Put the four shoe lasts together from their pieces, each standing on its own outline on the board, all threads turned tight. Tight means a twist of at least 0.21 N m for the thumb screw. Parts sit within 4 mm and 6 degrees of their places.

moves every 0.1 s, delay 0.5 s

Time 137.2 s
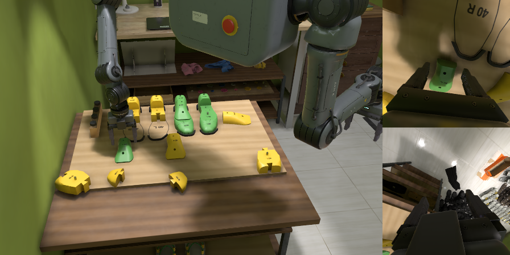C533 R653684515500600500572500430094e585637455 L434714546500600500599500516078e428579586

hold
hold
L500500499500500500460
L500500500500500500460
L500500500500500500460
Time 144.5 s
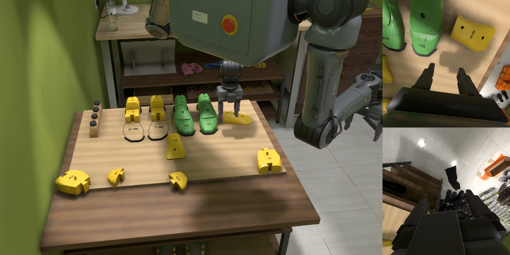C533 R653684515500600500572500430094e585636455 L544698564501600500599499512056e480613594

L529504448500502500500e562499473
L527504452500503500500e548502467
L523503460
L515504472499501501500
L508505485
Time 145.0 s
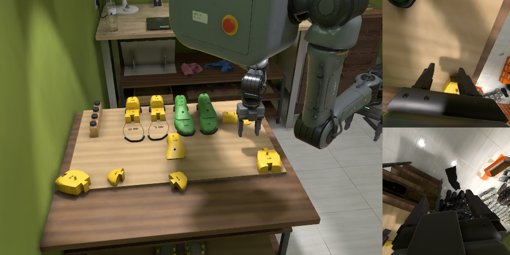C533 R653684515500600500572500430094e585636455 L558701537500600500600500508056e508616590

L503505494
hold
hold
L501500500
hold
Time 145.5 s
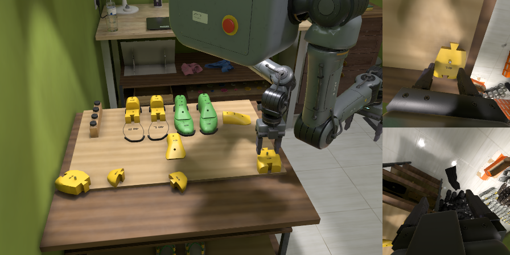C533 R653684514500600500572500430094e585636455 L571703513500600500600500504056e531617574

hold
hold
hold
hold
L500500500500500500538
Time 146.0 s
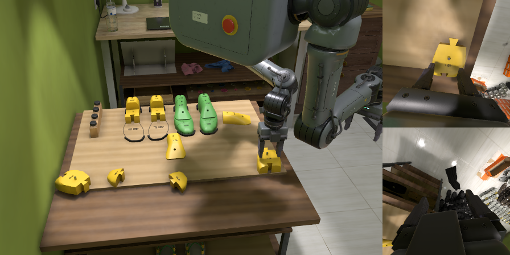C533 R653684515500600500572500430094e585636455 L572704512500600500600500504056e532618572

hold
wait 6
L500507500
L501519501
L502526502500500499500
L501527501
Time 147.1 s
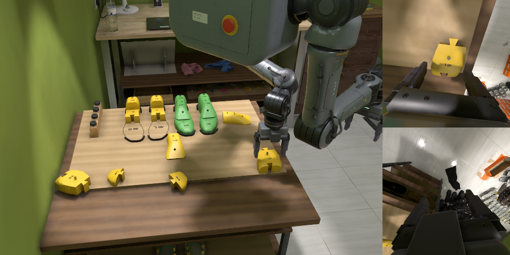C533 R653684515500600500572500430094e585636455 L572704512500600500600500504094e532618572

L500520501
L500509500
hold
hold
hold
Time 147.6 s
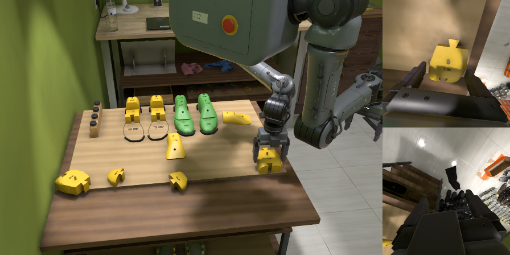C533 R653684515500600500572500430094e585636455 L572711512500600500600500504094e531619571

L500500500500500500460
L500500500500500500460
L500500500500500500460
hold
L500500500500500500490
L500500500500500500490
L500500500500500500490
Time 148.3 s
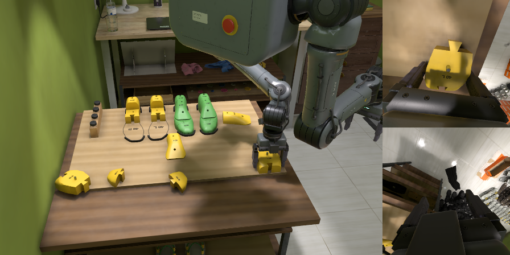C533 R653684515500600500572500430094e585636455 L572717512501600500600499504094e531620570

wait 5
L494495504
L485490509
L473490517
L462491524
L454491529500501500500e467491536
L451491531
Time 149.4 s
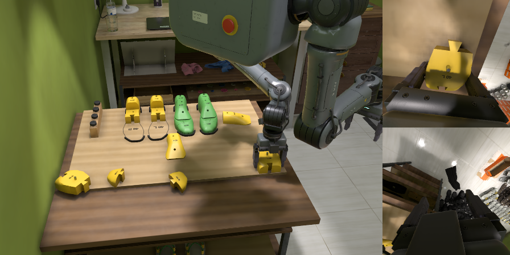C533 R653684515500600500572500430094e585636455 L572716513501600500600499504088e531620570

L451491531
L451492531
L451492531501501501500
L451491530e456473527
L451491531500501500500e453467526
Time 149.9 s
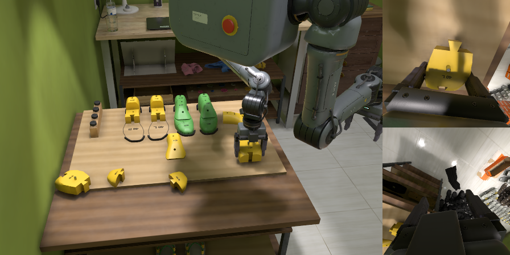C533 R653684515500600500572500430094e585637455 L551711526501600500600499503088e513616589

L450491531e448464522
L450491531e446463515
L451491530e440463506
L452492531e436464497
L451492531500501500500e435463489
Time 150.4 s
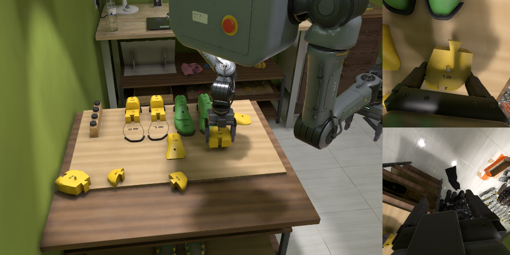C533 R653684515500600500572500430094e585636455 L524706544500600500600500502088e488602605

L450491531
L450491531
L451491531
L452493530
L458503527500501500500
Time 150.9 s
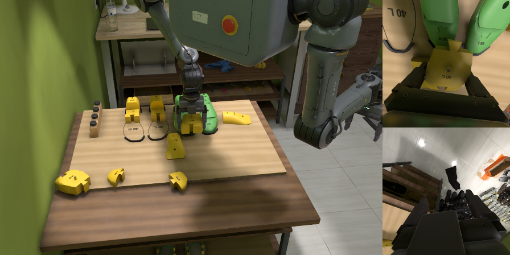C533 R653684515500600500572500430094e585637455 L499702559500600500600500502088e462586609

L467514521
L481520512501500500500
L493519504
L499512500
hold
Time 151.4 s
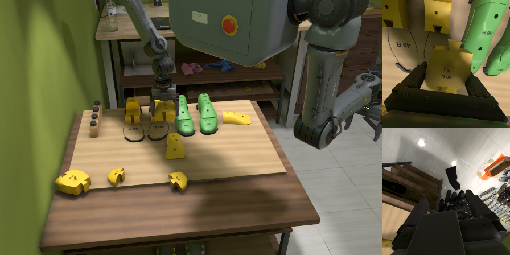C533 R652684515500600500572500430094e585637455 L473698576500600500600500501088e437565600

hold
hold
hold
hold
L500499501
